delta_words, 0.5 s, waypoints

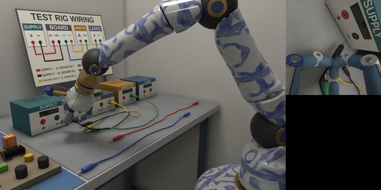R -239 275 738, -45 81 38, 25 -30 92, 0, tips 0 -9 132, 5 3 130, -7 6 133. Base. Camera 323, 0 25 97, 100 0 0

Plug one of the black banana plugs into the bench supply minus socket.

R left 14 down 4 away 7 ccw 2 tipleft 1 close 1t500506496i494497496m507495494 B500500500
